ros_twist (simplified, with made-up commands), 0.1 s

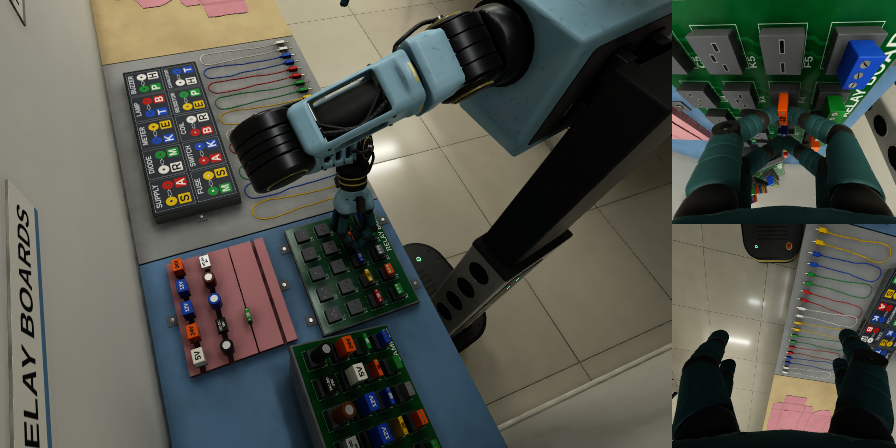R 460 84 1183, 0 0 -100, 0 100 0, 112, tips 19 -66 131, 19 66 131, -19 66 131, -19 -66 131. L 98 311 855, -47 16 -87, -25 -97 -5, 1, tips 19 8 129, 19 -9 130, -19 -4 128, -19 4 128. Base. Camera -223 670 1684, 39 -36 -85, -55 -83 10

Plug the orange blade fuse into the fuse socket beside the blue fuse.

right_twist: {linear: {x: 0.000, y: 0.000, z: 0.000}, angular: {x: 0.00, y: 0.00, z: 0.00}}
right_gripper: {position: 0.112}
right_thumb: {thumb_x: 0.000, thumb_y: 0.000, thumb_z: 0.000}
right_index: {index_x: 0.000, index_y: 0.000, index_z: 0.000}
right_middle: {middle_x: 0.000, middle_y: 0.000, middle_z: 0.000}
right_ring: {ring_x: 0.000, ring_y: 0.000, ring_z: 0.000}
left_twist: {linear: {x: 0.000, y: 0.000, z: 0.014}, angular: {x: 0.00, y: 0.00, z: 0.00}}
left_gripper: {position: 0.000}
left_thumb: {thumb_x: 0.000, thumb_y: 0.160, thumb_z: 0.111}
left_index: {index_x: 0.000, index_y: -0.215, index_z: 0.210}
left_middle: {middle_x: 0.000, middle_y: -0.198, middle_z: 0.189}
left_ring: {ring_x: 0.000, ring_y: 0.189, ring_z: 0.189}
cmd_vel: {linear: {x: 0.000, y: 0.000}, angular: {z: 0.00}}
